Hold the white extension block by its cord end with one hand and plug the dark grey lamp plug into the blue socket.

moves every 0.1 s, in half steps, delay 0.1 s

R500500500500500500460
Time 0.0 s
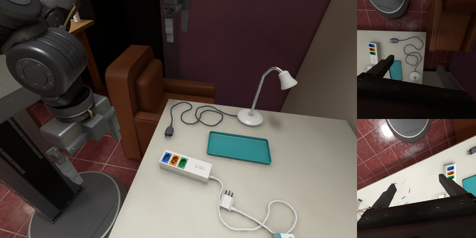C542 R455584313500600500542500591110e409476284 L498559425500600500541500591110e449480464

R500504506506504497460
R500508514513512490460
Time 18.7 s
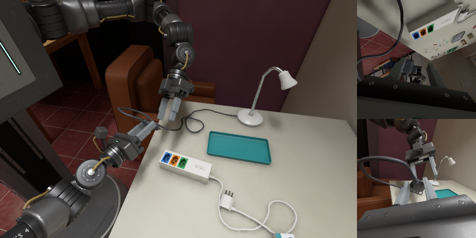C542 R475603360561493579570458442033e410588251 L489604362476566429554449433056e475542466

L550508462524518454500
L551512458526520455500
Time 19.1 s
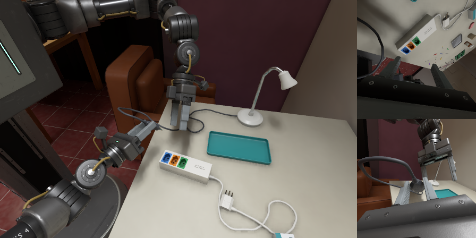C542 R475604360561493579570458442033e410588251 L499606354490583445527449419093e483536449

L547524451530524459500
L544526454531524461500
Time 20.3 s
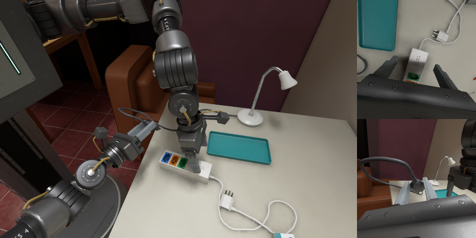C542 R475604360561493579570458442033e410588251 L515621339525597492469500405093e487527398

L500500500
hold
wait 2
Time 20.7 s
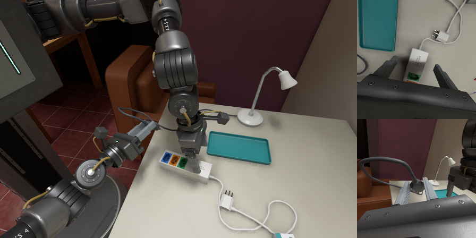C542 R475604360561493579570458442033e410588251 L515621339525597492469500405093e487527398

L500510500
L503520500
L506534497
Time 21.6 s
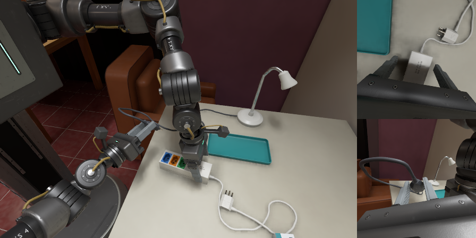C542 R475604360561493579570458442033e410588251 L516635339525597492469500405093e488537395

L500516497
L499510499
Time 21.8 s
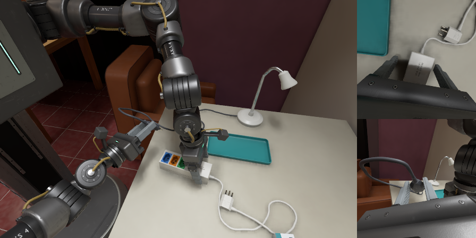C542 R475604360561493579570458442033e410588251 L517637338525597492469500405093e488539395

hold
hold
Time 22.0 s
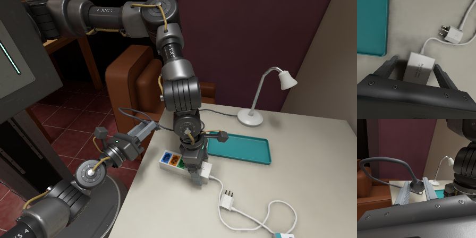C542 R475604360561493579570458442033e410588251 L517638338525597492469500405093e488539395

L499498501500500500460
L500498500500500500460
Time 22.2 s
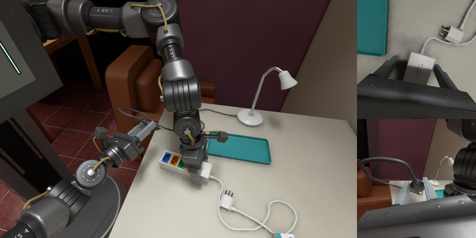C542 R475604360561493579570458442033e410588251 L517638338525597492469500405093e488539395

L500498500500500500460
L500500500500500500460
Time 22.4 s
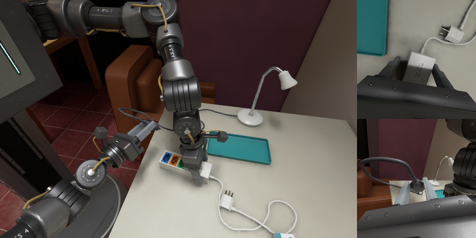C542 R475604360561493579570458442033e410588251 L517638338525597492469500405066e488539395

L499500501500500500460
L500500500500500500490
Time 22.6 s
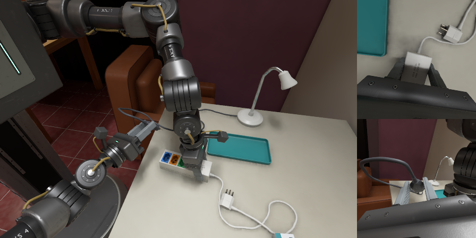C542 R475604360561493579570458442033e410588251 L517638338525597492469500405056e488539395

L500500500500500500490
L500500500500500500490
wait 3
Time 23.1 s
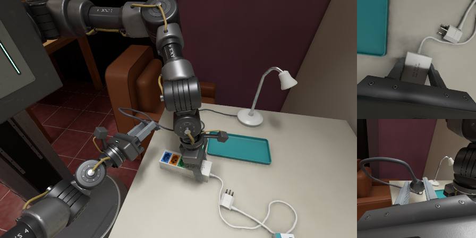C542 R475604360561493579570458442033e410588251 L517638338525597492469500405056e488539395

hold
R506500497500506506500
R510500493498512513500
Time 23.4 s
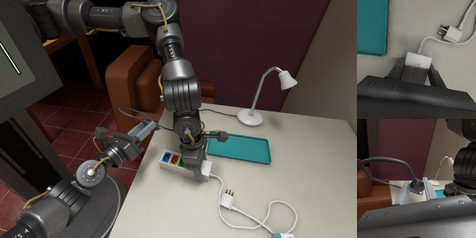C542 R475604360562493578569459441033e410588251 L517638338525597492469500405056e488539395

R516502490500518520500e504494501
R519502487501524524500e504496504
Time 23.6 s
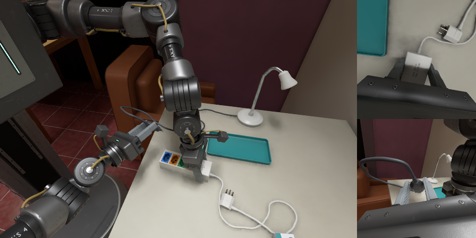C542 R476604359566497575569462438033e410588251 L517638338525597492469500405056e488539395

R521504487501528524500
R520506486501528524500
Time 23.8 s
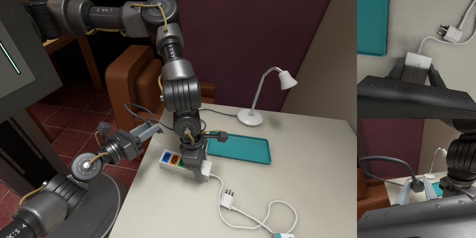C542 R479604358574504567565469430033e411587252 L517638338525597492469500405056e488539395

R519508487501528524500
R517506486503530525500
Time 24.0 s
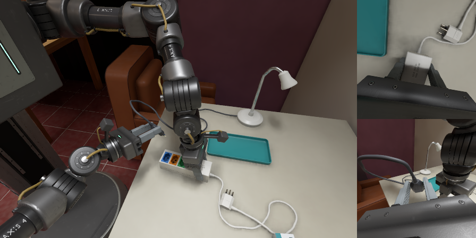C542 R481605356580510560560475424033e411588253 L517638338525597492469500405056e488539395

R516506487504530524500
R516508487504530521500
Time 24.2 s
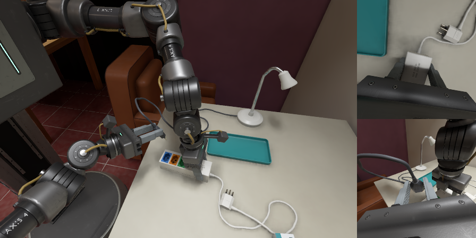C542 R483606355585516551553481417033e411589255 L517638338525597492469500405056e488539395

R516510487503532520500
R514510489504532518500
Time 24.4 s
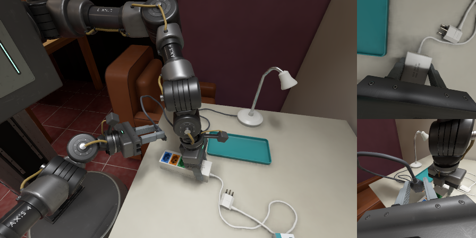C542 R485607354588522542545486412033e412591259 L517638338525597492469500405056e488539395

R511510489504532518500
R510510487504532518500
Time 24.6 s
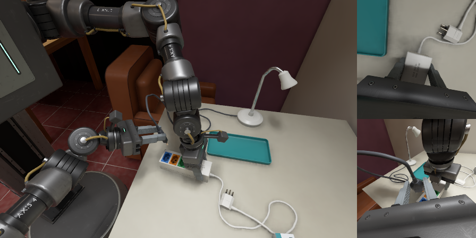C542 R486608352591527532536490407033e412593263 L517638338525597492469500405056e488539395

R510512487504534518500
R509512489504534516500
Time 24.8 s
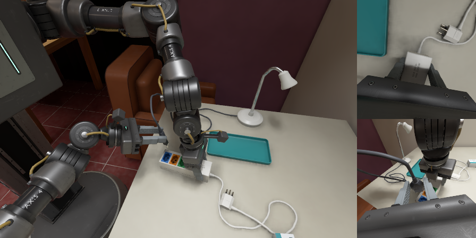C542 R487609351592533522525493404033e414594268 L517638338525597492469500405056e488539395

R507514490506536514500
R506514489506536514500
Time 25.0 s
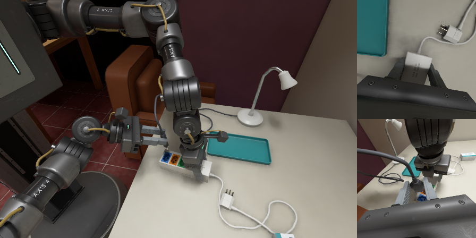C542 R487610350592537511514496401033e417593273 L517638338525597492469500405056e488539395

R506516489504536513500
R504516490504536513500
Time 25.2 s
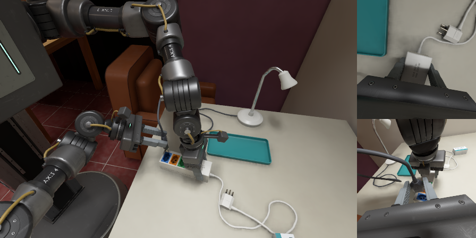C542 R488612349591541501502499400033e421589279 L517638338525597492469500405056e488539395

R502516490503536511500
R500514492503536511500
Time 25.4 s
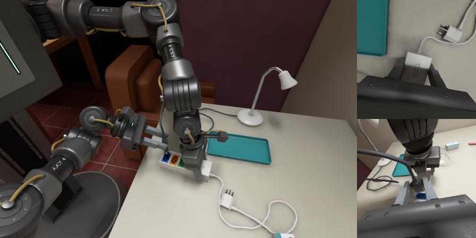C542 R488614348589544493492499400033e423586282 L517638338525597492469500405056e488539395

R500512492503532509500
R499512493503526506500
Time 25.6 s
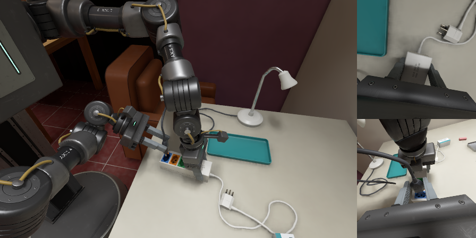C542 R488615347585548480477500403033e426582290 L517638338525597492469500405056e488539395

R499512496501518504500
R499512499500512503500
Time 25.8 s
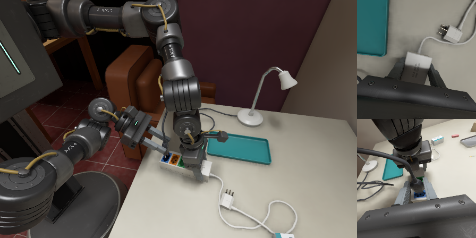C542 R488617346583549474470500404033e427581293 L517638338525597492469500405056e488539395

R499508499501506501500
hold
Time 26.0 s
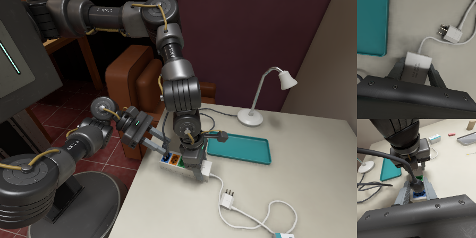C542 R488618346582550472468500405033e427581294 L517638338525597492469500405056e488539395

R500500500
hold
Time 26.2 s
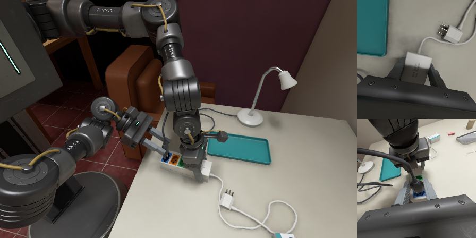C542 R488618346582550472468501405033e427582294 L517638338525597492469500405056e488539395

hold
R500506503499502499500
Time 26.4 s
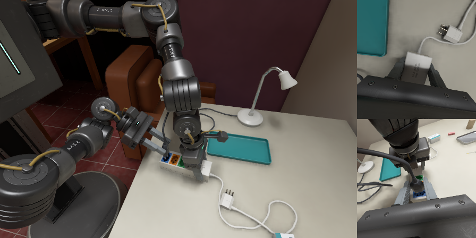C542 R488618346582550472468501405033e427582294 L517638338525597492469500405056e488539395

R500512506499504499500
R500518506
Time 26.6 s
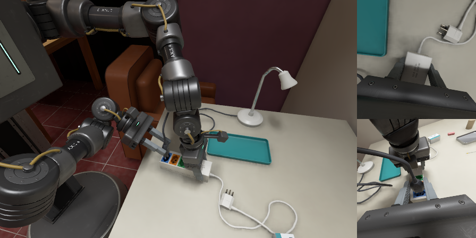C542 R488619347582549471467500406033e426582296 L517638338525597492469500405056e488539395

R501522501
R500522500
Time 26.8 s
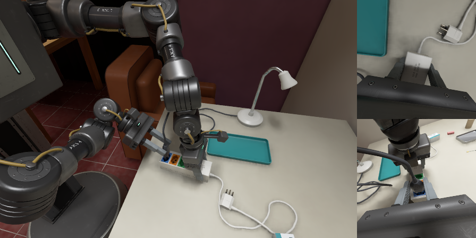C542 R488621347582550471466500406033e425584296 L517638338525597492469500405056e488539395

R500520500500500500500
R500514500
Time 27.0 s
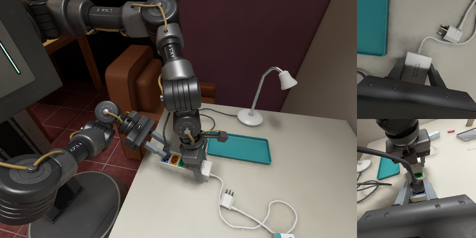C542 R488623347582549471466500406033e425585297 L517638338525597492469500405056e488539395

R500512500
R500512500
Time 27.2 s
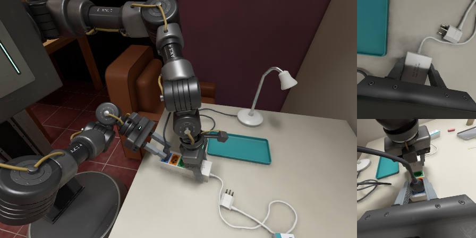C542 R488625347582549470466500406033e424587297 L517638338525597492469500405056e488539395

R500514500 L500500500500500500500
R500514500
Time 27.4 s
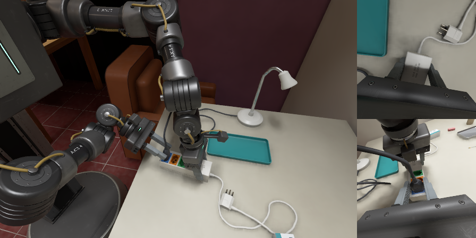C542 R488626347582549470466500406033e424587297 L517638338525597492469500405056e488539395

R500518500
hold
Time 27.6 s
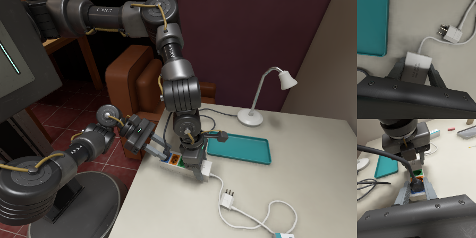C542 R488626347582549470466500406033e423588297 L517638338525597492469500405056e488539395

hold
hold
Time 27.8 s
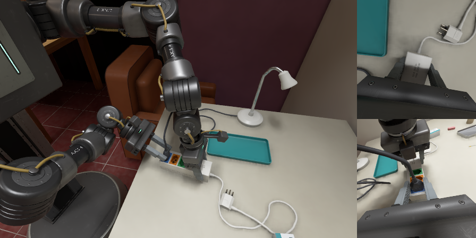C542 R488627347582549470466500406033e423588297 L517638338525597492469500405056e488539395

R500514500
R500520500
R500526500
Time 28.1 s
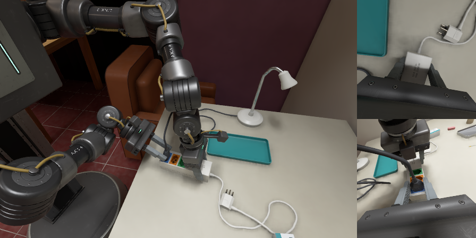C542 R488627347582549470466500406033e423589298 L517638338525597492469500405056e488539395

R501532499
R501534499
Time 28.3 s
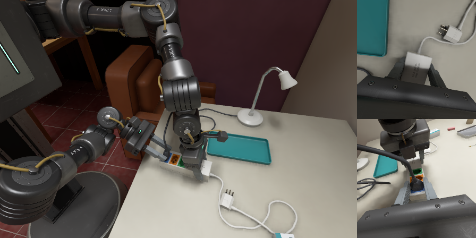C542 R488629347582548470466500406033e422590298 L517638338525596492469500405056e488539395

R501530499
R501530499
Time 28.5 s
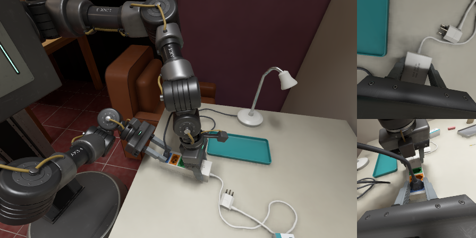C542 R488629347583547470466500406034e422590298 L517638338525596492469500405056e488539395

hold
hold
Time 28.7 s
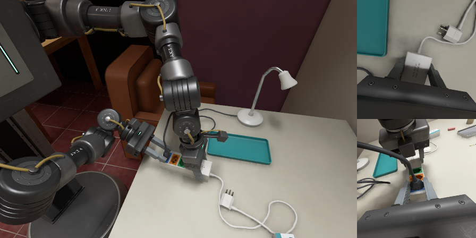C542 R488629347583546470466500406034e422589298 L517638338525596492469500405056e488540395

R501516499503500509500
R501504499503500509521 L499500499500500500522
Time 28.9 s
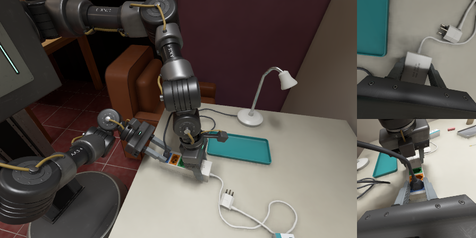C542 R488629347583546470466500406034e422589298 L517638338525596492469500405056e488540395

R501500499
L500500500
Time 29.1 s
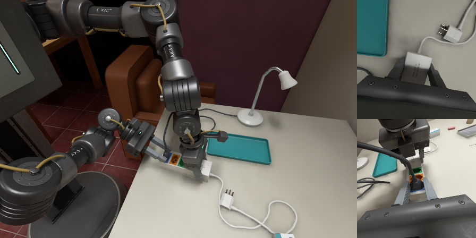C542 R489629347582548470466499406046e422590298 L516638338525596492469500405064e488539395

hold
R496496501 L499496501
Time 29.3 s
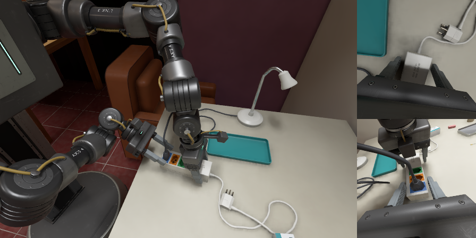C542 R489629347582549470466500406055e422590297 L517638338525596492469500405078e488539395

R486490506 L496484501
R473482512 L494466503
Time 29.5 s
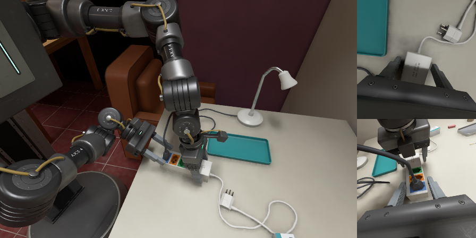C542 R488629347581550470466500406055e423589297 L516637338525596492469500405078e488538396

R457470517 L489444503
R446462519e528444500 L484430504
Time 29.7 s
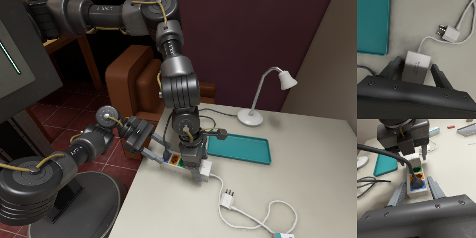C542 R486627348582550470466500406055e424587298 L516635339525596492469500405078e488537396

R439456521e525446497 L484424504
R442456518e517460500 L486426506
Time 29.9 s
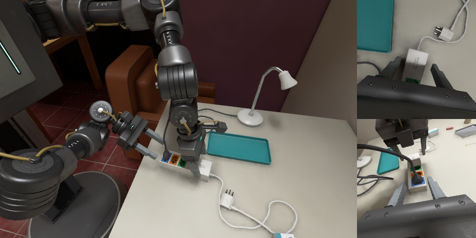C542 R479623351582550470466500406055e428578298 L514625339525596492469500405078e488529399

R449460516e513470502 L487434504
R459466515e506486503 L490446504
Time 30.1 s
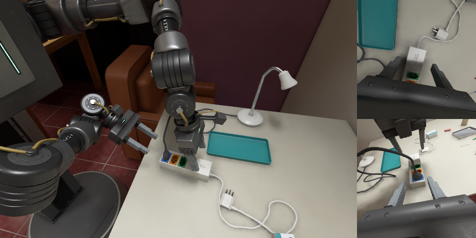C542 R473618353582549470466500406055e430575298 L513618340525596492469500405078e487524400

R469476514e493518490 L493460501
R477482508e482544479 L494470500
